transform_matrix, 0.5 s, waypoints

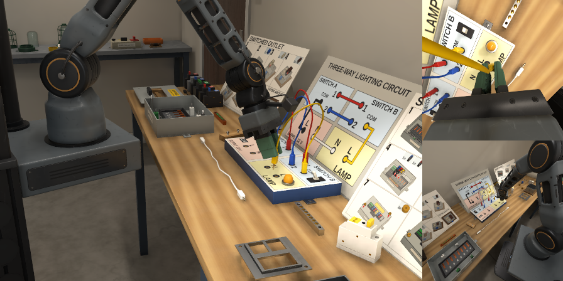R 411 -323 103, 14 -40 -90, -94 -33 1, 11. Base. Camera -266 -1045 492, 54 77 -35, 82 -57 1
matrix: 0.303 -0.943 0.136 0.411 -0.853 -0.332 -0.403 -0.323 0.425 0.006 -0.905 0.103; gripper: 0.011
base: 0.000 0.000 0.000

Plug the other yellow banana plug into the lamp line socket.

matrix: 0.226 -0.958 0.178 0.422 -0.752 -0.288 -0.593 -0.308 0.619 0.001 -0.785 0.093; gripper: 0.000
